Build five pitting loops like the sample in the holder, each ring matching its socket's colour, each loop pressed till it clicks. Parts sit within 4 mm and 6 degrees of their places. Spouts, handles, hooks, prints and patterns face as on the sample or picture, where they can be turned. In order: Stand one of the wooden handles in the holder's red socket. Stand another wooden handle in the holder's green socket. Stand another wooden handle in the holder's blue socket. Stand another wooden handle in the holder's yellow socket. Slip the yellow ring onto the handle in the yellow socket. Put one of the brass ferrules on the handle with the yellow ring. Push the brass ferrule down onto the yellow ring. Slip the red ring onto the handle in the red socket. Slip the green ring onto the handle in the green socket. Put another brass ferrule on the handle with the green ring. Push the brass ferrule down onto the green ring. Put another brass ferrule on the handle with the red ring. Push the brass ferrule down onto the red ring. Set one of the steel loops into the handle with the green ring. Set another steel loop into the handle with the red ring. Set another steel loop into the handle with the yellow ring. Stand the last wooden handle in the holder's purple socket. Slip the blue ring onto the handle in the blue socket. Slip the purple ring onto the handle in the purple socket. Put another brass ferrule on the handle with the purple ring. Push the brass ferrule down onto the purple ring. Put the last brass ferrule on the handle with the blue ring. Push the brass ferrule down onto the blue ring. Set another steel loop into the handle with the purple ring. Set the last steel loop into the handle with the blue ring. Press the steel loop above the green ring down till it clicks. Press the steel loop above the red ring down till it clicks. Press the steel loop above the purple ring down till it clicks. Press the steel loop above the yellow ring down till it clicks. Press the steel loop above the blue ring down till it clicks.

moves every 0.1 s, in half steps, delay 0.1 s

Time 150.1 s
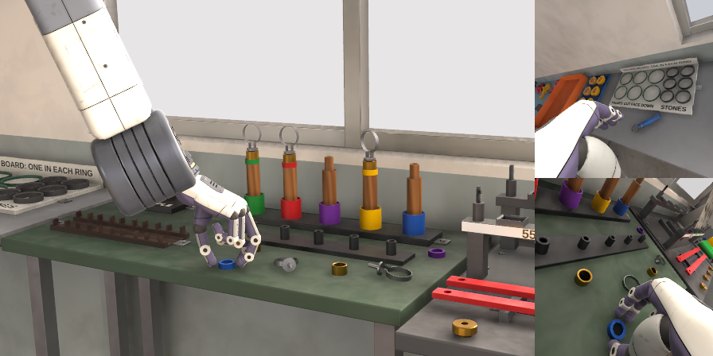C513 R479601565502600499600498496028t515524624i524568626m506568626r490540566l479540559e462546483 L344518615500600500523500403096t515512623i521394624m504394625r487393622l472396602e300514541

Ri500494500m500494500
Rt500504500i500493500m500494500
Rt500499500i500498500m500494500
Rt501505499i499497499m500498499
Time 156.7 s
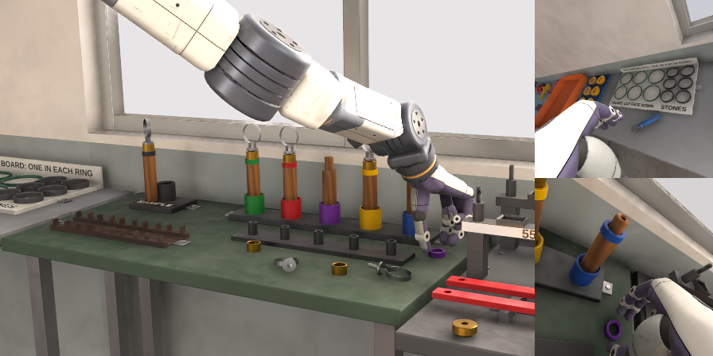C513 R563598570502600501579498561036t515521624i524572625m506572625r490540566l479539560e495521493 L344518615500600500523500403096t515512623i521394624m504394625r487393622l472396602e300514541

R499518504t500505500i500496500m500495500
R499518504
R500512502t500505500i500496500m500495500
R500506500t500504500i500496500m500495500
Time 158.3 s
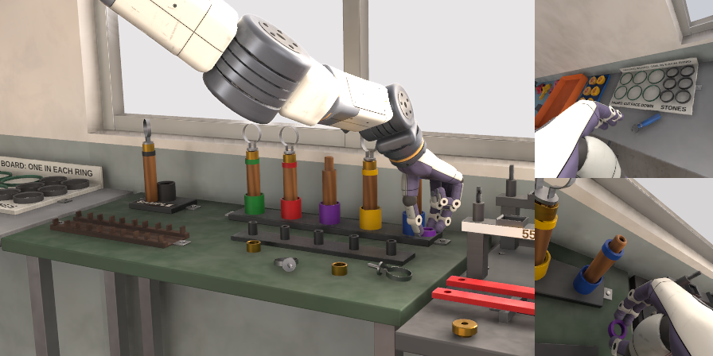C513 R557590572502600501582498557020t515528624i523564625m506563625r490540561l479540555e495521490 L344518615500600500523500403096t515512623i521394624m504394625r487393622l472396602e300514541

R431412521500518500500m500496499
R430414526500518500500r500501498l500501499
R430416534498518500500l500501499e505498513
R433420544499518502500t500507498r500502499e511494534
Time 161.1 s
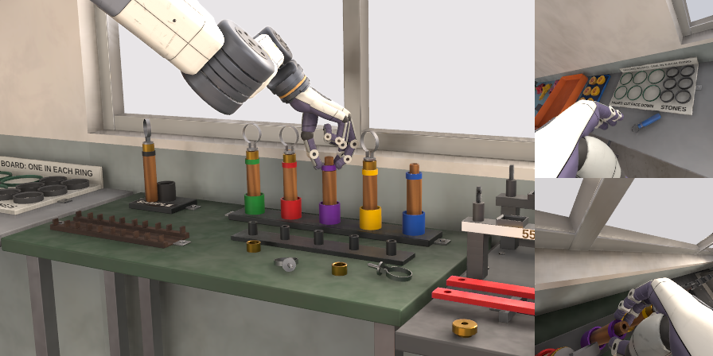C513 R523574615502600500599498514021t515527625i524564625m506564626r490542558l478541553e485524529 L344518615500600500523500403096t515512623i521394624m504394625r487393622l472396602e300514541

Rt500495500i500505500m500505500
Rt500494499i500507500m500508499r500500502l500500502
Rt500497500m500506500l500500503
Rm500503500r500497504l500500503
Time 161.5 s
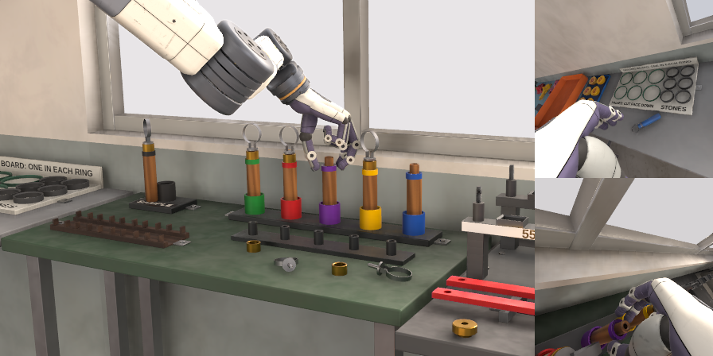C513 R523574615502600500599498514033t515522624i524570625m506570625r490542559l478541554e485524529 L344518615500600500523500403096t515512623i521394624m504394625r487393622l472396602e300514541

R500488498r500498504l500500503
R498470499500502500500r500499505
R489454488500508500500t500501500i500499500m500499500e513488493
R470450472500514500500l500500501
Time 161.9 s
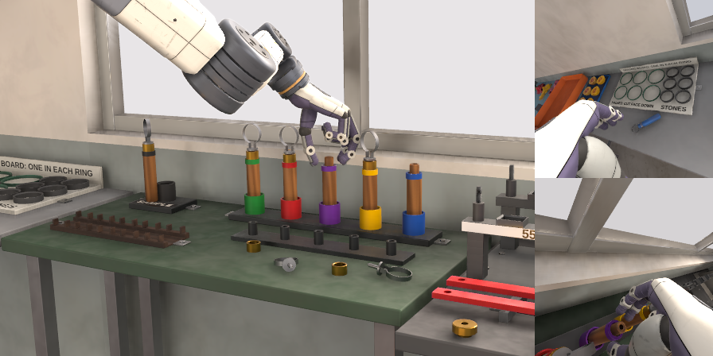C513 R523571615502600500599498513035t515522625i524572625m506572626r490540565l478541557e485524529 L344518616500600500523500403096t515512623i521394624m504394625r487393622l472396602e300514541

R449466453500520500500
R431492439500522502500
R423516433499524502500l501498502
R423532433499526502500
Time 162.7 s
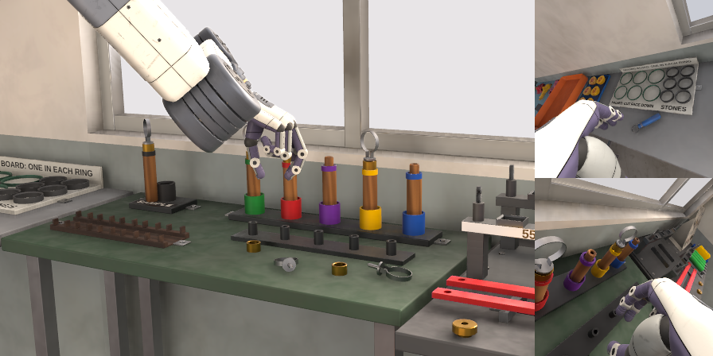C513 R498574593501600500598499482033t515522625i524571625m506571626r490540566l479539560e480534515 L344518616500600500523500403096t515512623i521394624m504394625r487393622l472396602e300514541

R457580461499522502500
R471580474499520502500
R484570485500516502500
R492556494500512500500
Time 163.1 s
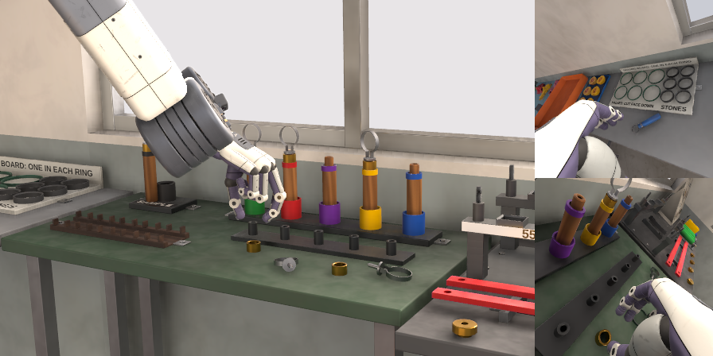C513 R490590585500600499594500467033t515522625i524571625m506571626r490540566l479539560e472541511 L344518615500600500523500403096t515512623i521394624m504394625r487393622l472396602e300514541

R497538497500508500500
hold
R500504500
hold
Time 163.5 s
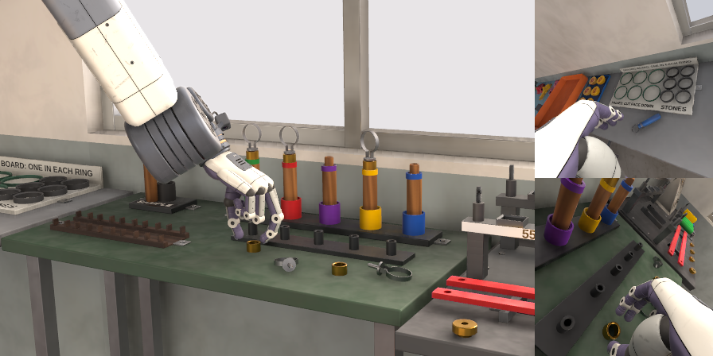C513 R489597585500600500593500463033t515522625i524571625m506571626r490540566l479539560e468543512 L344518615500600500523500403096t515512623i521394624m504394625r487393622l472396602e300514541

hold
R500512502
R500522502t500506500i500496501m500494500
R500522502
R500514502t500506500i500495500m500494500
R500508502t500505500i500493500m500494500
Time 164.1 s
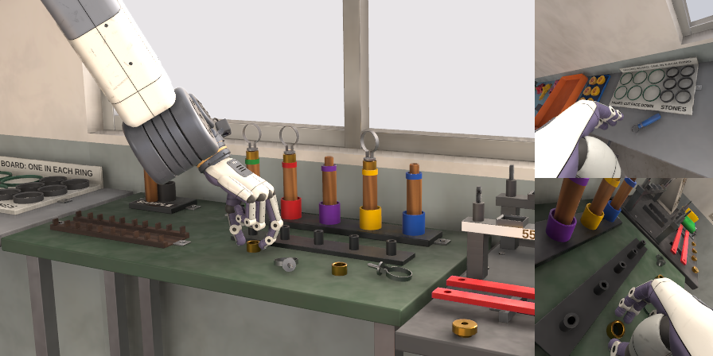C513 R490600585500600499593500463025t515527625i524568626m506567626r490540566l479539560e467543512 L344518615500600500523500403096t515512623i521394624m504394625r487393622l472396602e300514541

Rt500505500i500493500m500494500
R500502500t500502500i500493500m500494500
Rt501505499i499497499m500498499
Rt502514496i499495498m500496497r500500498l500500498
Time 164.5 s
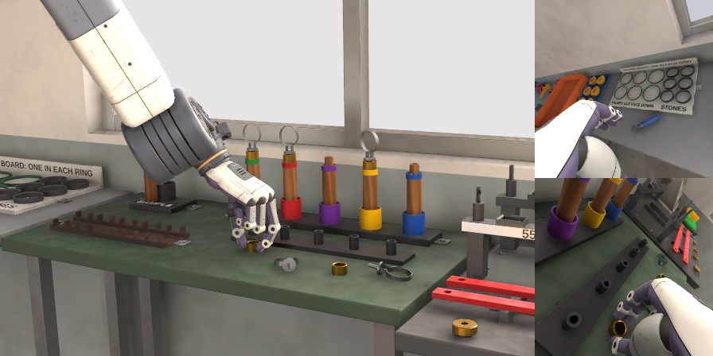C513 R490601585500600500593500463017t515529625i524562626m506561626r490540566l479539560e467544512 L344518615500600500523500403096t515512623i521394624m504394625r487393622l472396602e300514541

Rt502522492i498492496m500493495r500500497
Rt502522492i498490496m500491496l501500497
R502488500500498500500i498488496m499490496r500500497e512494497
R502466500500496500500r500500497l501501497
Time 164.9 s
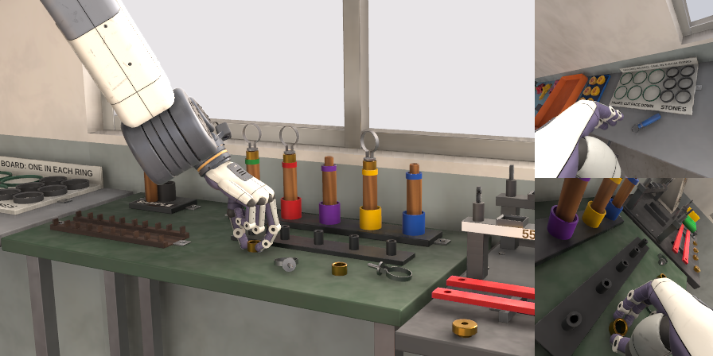C513 R490601585500600500593500463015t515532624i524563626m506561625r490540563l479539557e466544512 L344518616500600500523500403096t515512623i521394624m504394625r487393622l472396602e300514541

R505438505500490500500t501519494r500500497
R513418511500484500500r500500497l500500498
R527406524500476500500r500501497l500500498
R540406537500472500500e553462516
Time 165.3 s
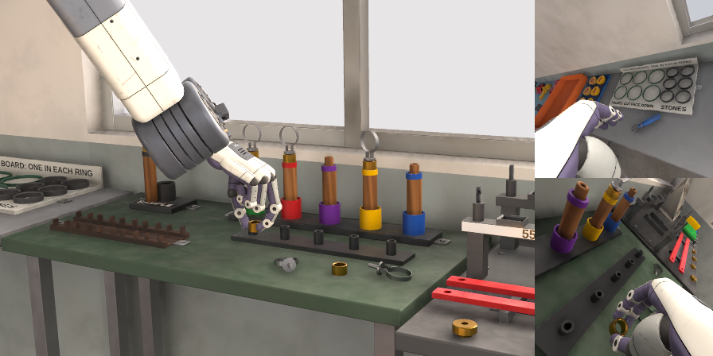C513 R491590586500600500595500469014t515532624i525562626m505560625r490540560l479540554e471541511 L344518615500600500523500403096t515512623i521394624m504394625r487393622l472396602e300514541

R556414552500472500500t502520493r500501498l500501498e554454528
R569430561500472500500
R579446569500472500500
R582458572500472500500r499501499l500501499
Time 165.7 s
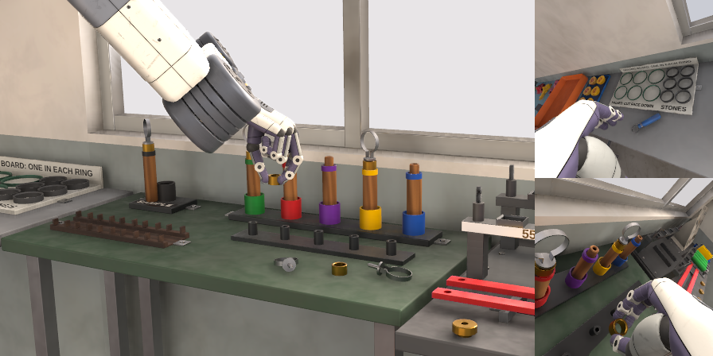C513 R501573596500600500599500488014t515532624i525562626m505560625r491541557l479541552e481533516 L344518615500600500523500403096t515512623i521394624m504394625r487393622l472396602e300514541

R579466571500472500500
R572474565500474500500
R561486553502480500500r500502499
R545502538502486500500
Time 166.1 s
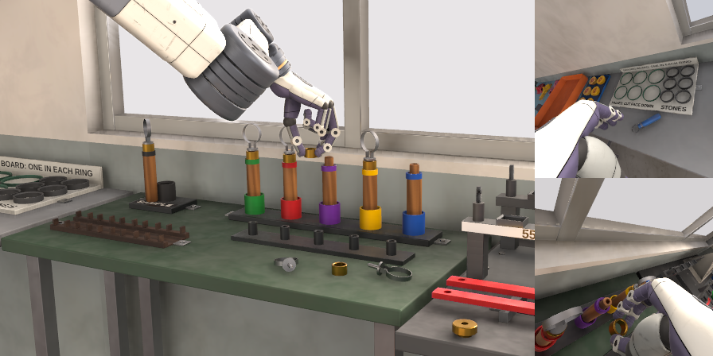C513 R517566609500600499600500507014t515532624i525562626m505560625r490542556l478542551e486524525 L344518615500600500523500403096t515512623i521394624m504394625r487393622l472396602e300514541

R527510524502490500500
R511508512
hold
hold
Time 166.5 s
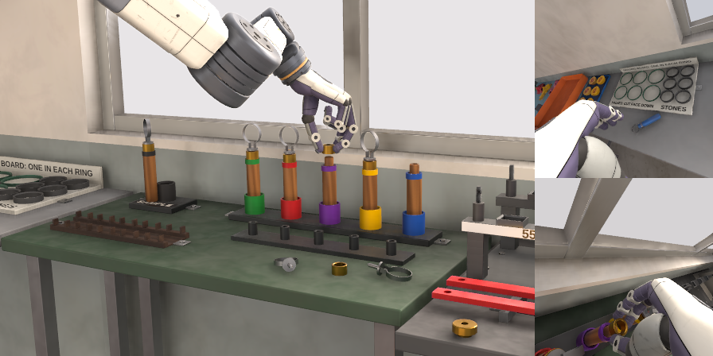C513 R523567615500600499599500514014t515532624i525562626m505560625r490543556l478542551e487522529 L344518616500600500523500403096t515512623i521394624m504394625r487393622l472396602e300514541

hold
R498508500
R498514500
R498518500
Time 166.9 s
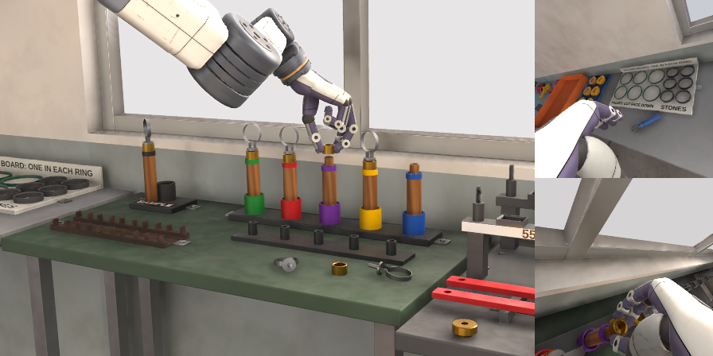C513 R523567615500600500599500514014t515532624i525562626m505560625r490543556l478542551e487522529 L344518615500600500523500403096t515512623i521394624m504394625r487393622l472396602e300514541

R500516500t501515495i498490497m500494498
R500512498t500505499i499497499m500498499
R500512498t500499500i500501500m500501500
Rt500497500i500503500m500503500
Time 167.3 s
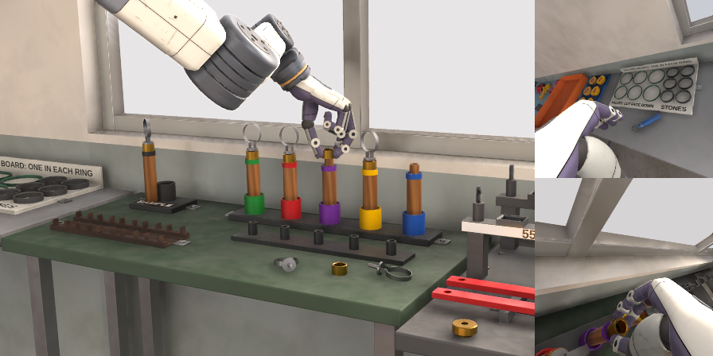C513 R523569615500600500599500514015t515531624i525562626m505560625r490543556l478542551e486523529 L344518615500600500523500403096t515512623i521394624m504394625r487393622l472396602e300514541

Rt500495500i500505500m500506500
Rt501494500i499506499m500507500r500498504l500498504
Rt501497500i499504500m501505500r500499503l500499503
Ri499501500r500498506l501498506
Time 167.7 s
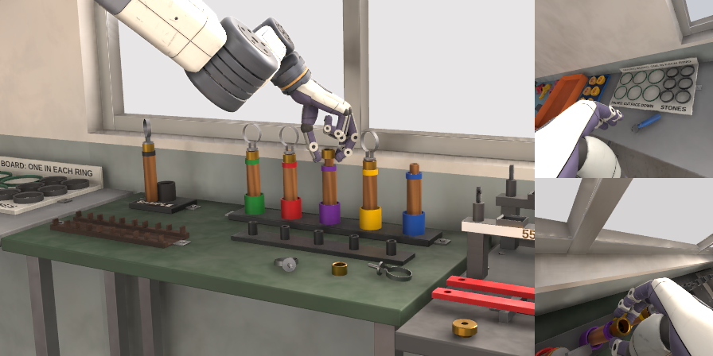C513 R523571615500600500599500514025t514526624i524568626m505566625r490543557l478541552e486523528 L344518616500600500523500403096t515512623i521394624m504394625r487393622l472396602e300514541

hold
R500496502r500500504l501499504
R500470502r500500502e513486501
R500444500t500505500i500495500m500496500r500499503l500500502
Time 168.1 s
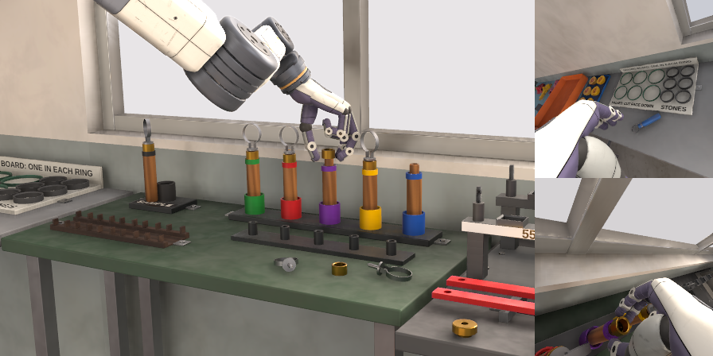C513 R523570615500600500599500514028t515525624i523569626m506568625r490541563l479539558e486523529 L344518615500600500523500403096t515512623i521394624m504394625r487393622l472396602e300514541

R500454500
Ri500494500m500496500
R498504500t500504500i500494500m500496500
R499510502i500494500m500496500
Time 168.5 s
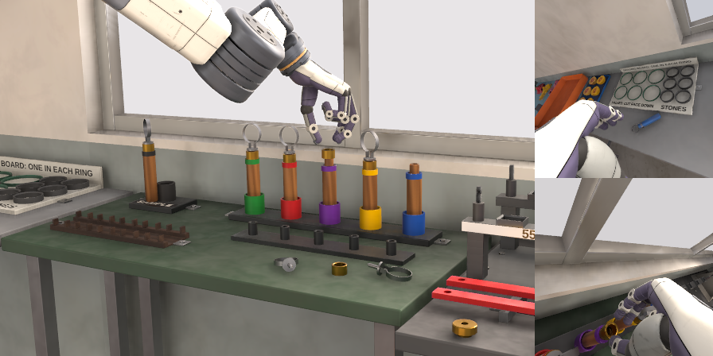C513 R523562615500600500599500514019t515530624i524564626m506564625r490540566l479539560e488520529 L344518615500600500523500403096t515512623i521394624m504394625r487393622l472396602e300514541

R500510502t500504500i500494500m500496500
R500508500t500504500m500496500
Rt500504500m500496500
Rt500501500m501500500
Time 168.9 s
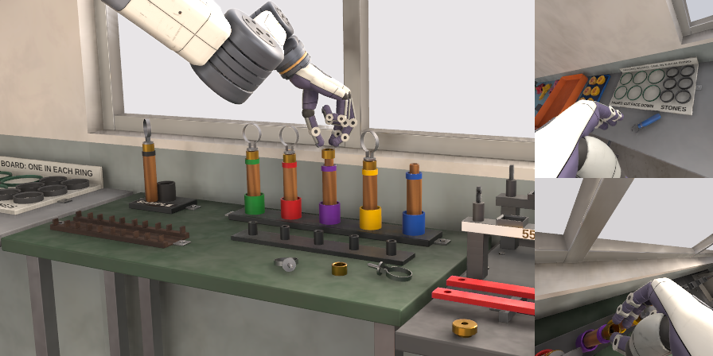C513 R523564616500600500599500514009t515534624i524557626m506560625r490540566l479539560e488521529 L344518616500600500523500403096t515512623i521394624m504394625r487393622l472396602e300514541

Rt501510497i499494498m500496498r500500499l500500499
Rt500502500i500500499m500498500r500500501l501500500
Rt500509497i499496498m499495498r500500499l500500499
R500502500t501516493i499492497m499492497r500500497l500500498
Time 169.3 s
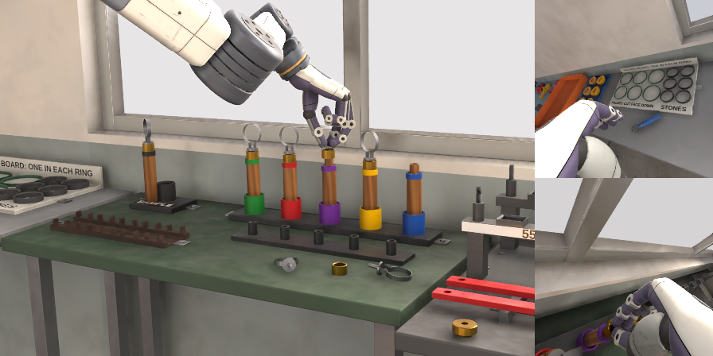C513 R523564615500600500599500514000t516541623i523553624m506556624r490540565l479539559e488521529 L344518616500600500523500403096t515512623i521394624m504394625r487393622l472396602e300514541

R500510500t502522490i498489496m499490495l501500497
R500522500t502514494i498493497m500495497r500500497l501501497
R500534500t500492503i500504501m501505503r500500502l500500502
R500546500r500500502
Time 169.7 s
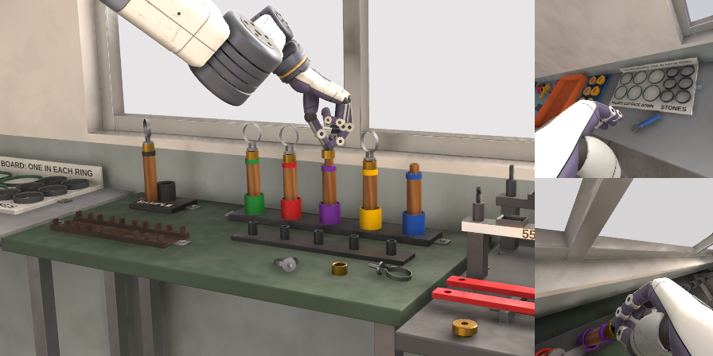C513 R523566615500600500599500514000t515546621i523552624m505551622r490540562l479539556e487521529 L344518615500600500523500403096t515512623i521394624m504394625r487393622l472396602e300514541

R500564498t500493502i501505502l500500502
R500566500t499493502i502506502m501505503r500500502l500500501
R498556499i502508503m501506504
Ri502508503m500505503
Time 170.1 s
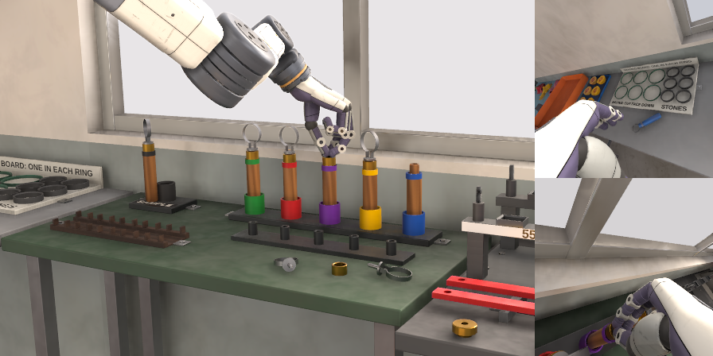C513 R524569616502600502599498514000t515541623i522550623m506552623r490540565l479539559e486522529 L343518614501600500523500403096t515512623i521394624m504394625r487393622l472396602e300513541

Rt500501500i501504502m500502502r500500499l500500499
Rt501502499i500503501m500501501r500500498l501501498
Rr500500497
R498550499t501502500m500502501l501500498
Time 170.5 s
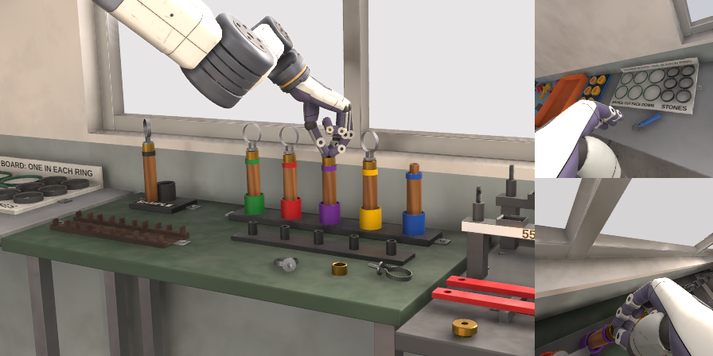C513 R523569616502600502599498514000t515541622i522550623m506551623r490540564l479539558e486522529 L343518614501600500523500403096t515512623i521394624m504394625r487393622l472396602e300514541

R498526499t501497501i501507502m500506502r500500499l500500499
R497500497t501488502i502514503m501514503r500500502l500500501
R499478494t500482502i502519503m501518503l500500502
R496464483498496500500t500480502i501518502m500517502
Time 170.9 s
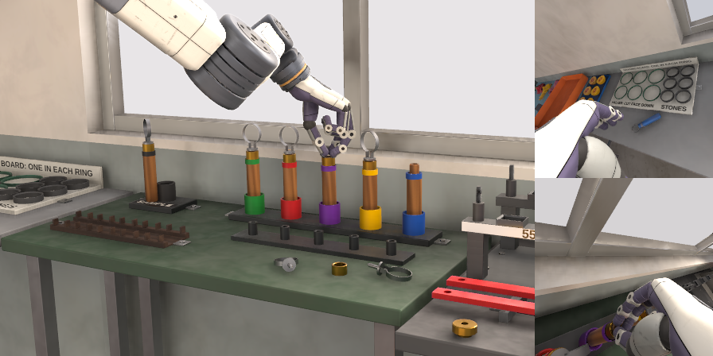C513 R523569615500600500599500514007t515537623i523558624m506560624r490540564l479540558e486522529 L344518616500600500523500403096t515512623i521394624m504394625r487393622l472396602e300514541

R488464453500490500500t500490500m500509500r500500501l500500501
R483476422500484500500t500496500i500503500m500502500
R481494400500482500500e537498386
R480506394498480500500i500499500
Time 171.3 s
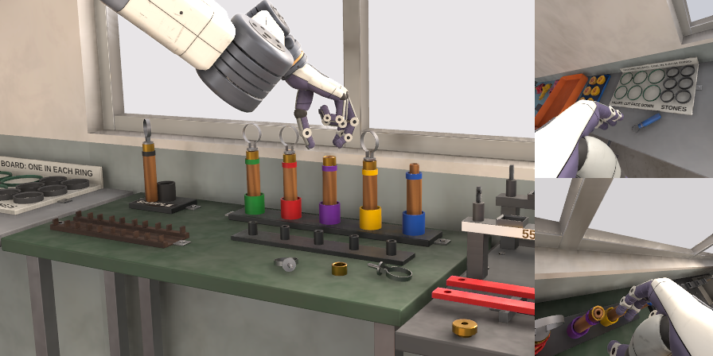C513 R521563605501600500598499522034t515522624i524572625m506571625r490540565l479540559e491522519 L344518615500600500523500403096t515512623i521394624m504394625r487393622l472396602e300513541

R481514391499478502500
R481518391499478502500
R486526392500480500500
R490536395500480500500
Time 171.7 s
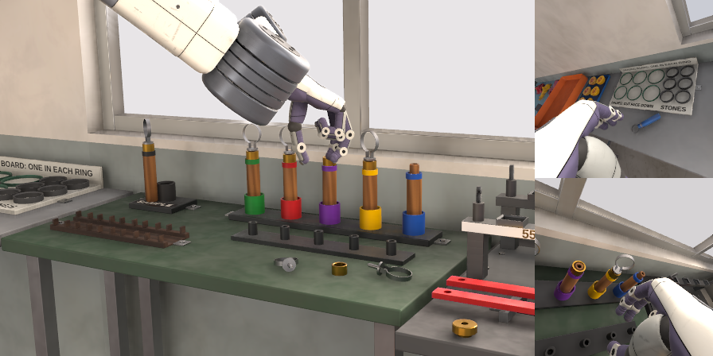C513 R517566583500600500593500536033t515522624i524571625m506571625r490540566l479540559e494522493 L344518616500600500523500403096t515512623i521394624m504394625r487393622l472396602e300513541

R500550401500480500500e480492386
R510564409498478500500e479484398
R520578423498478500500e479484417
R523582436500480500500e481488439
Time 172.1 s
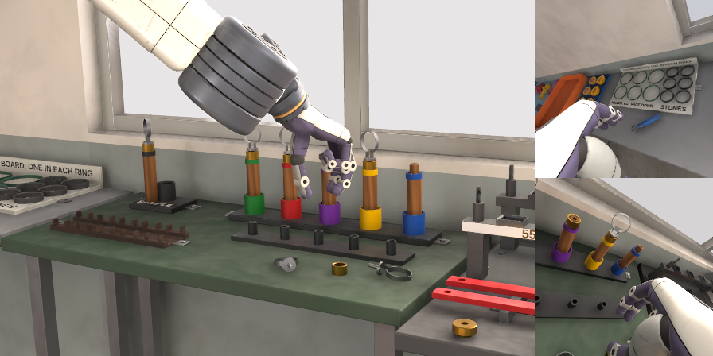C513 R517576564500600499587500549033t515522624i524571625m506571625r490540566l479540559e490521471 L344518615500600500523500403096t515512623i521394624m504394625r487393622l472396602e300514541

R524580449500482500500
R520574458500484500500
R516562473500488500500
R510548483500492500500
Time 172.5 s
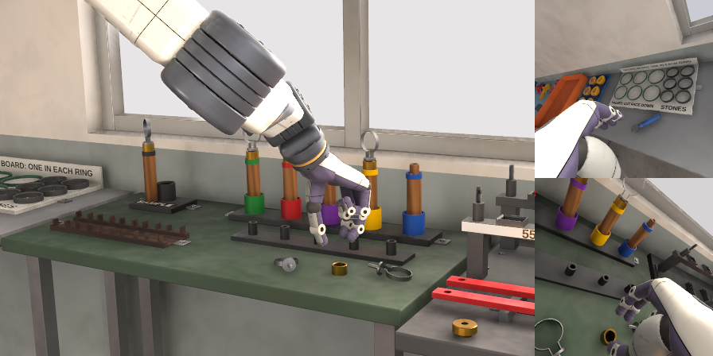C513 R522591554500600499581500559033t515522624i524571625m506571625r490540566l479540559e487519461 L344518615500600500523500403096t515512623i521394624m504394625r487393622l472396602e300514541

R504528493
hold
hold
R500500500500500500500
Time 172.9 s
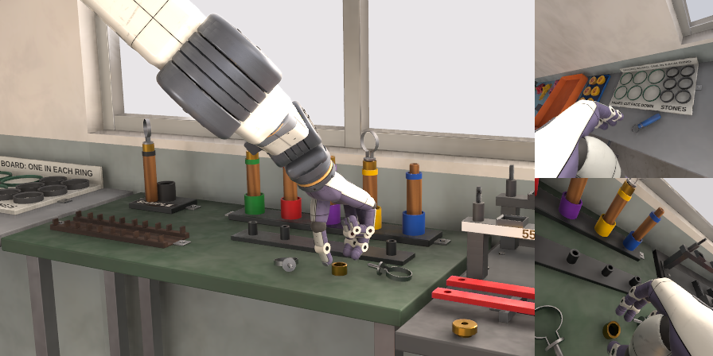C513 R522596553500600499579500561033t515522624i524571625m506571625r490540566l479540559e486520461 L344518615500600500523500403096t515512623i521394624m504394625r487393622l472396602e300514541

hold
R500506500
R499518502
R499524502t500505500i500496500m500495500
R499518502
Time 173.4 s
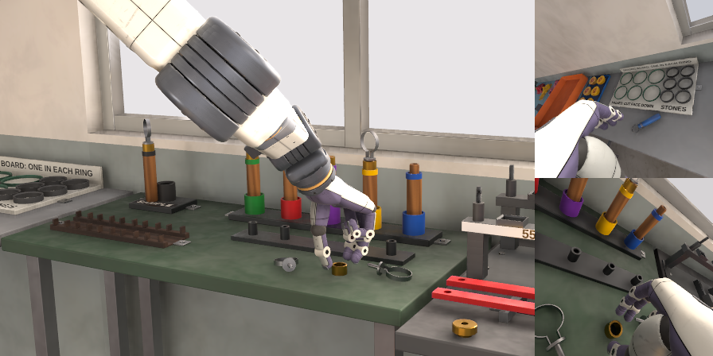C513 R522599553500600499579500561033t515522624i524571625m506571625r490540566l479540559e486521461 L344518615500600500523500403096t515512623i521394624m504394625r487393622l472396602e300514541

R500510502502498500500i500496500m500494500
R500506500t500504500i500496500m500494500
R500504500500500500500t500504500i500496500m500494500
R500502500t500504500i500496500m500494500
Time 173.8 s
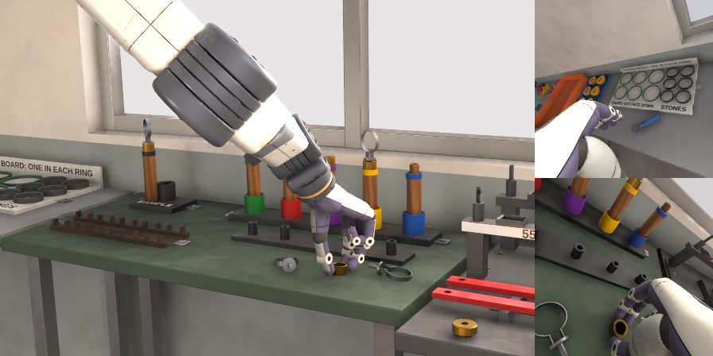C513 R522601553500600500578500562021t515528624i524565625m507563626r490540566l479540559e485522462 L344518615500600500523500403096t515512623i521394624m504394625r487393622l472396602e300514541

Rt500499500i500495500m500499499
Ri500495500m500500499
Ri500497500
R500498500t501509498i499499499m500495499
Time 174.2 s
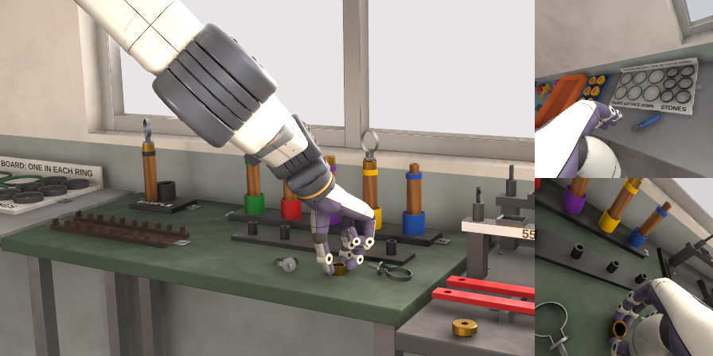C513 R522601553500600500579500562019t515527625i524560626m507561625r490540566l479540559e485523462 L344518616500600500523500403096t515512623i521394624m504394625r487393622l472396602e300514541

R502480501t501515497i499497499m499493498r500500497l500500497
R505460505500502500500t501512498i499498499m499495499
R515440517500506500500t501511497i499495498m499494497r500500497l501500497e524476504
R524432531500510500500t501512497i499494498m500492497r500500497l501501498e532476519
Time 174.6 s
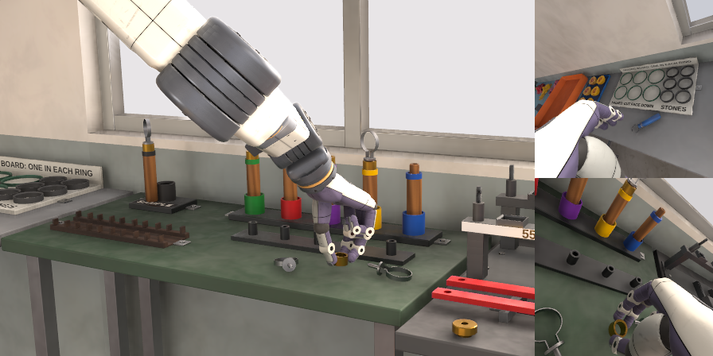C513 R523596554500600500579500561016t515530624i524562626m506561626r491540563l479540556e486521461 L344518615500600500523500403096t515512623i521394624m504394625r487393622l472396602e300514541

R539428548500510500500t501513496i499493498l501501498
R549432558500512500500t501514496m500492497r500500497l500500498
R558438566500512500500r500500497l500500498
R561446571500514500500t500515495l500500498
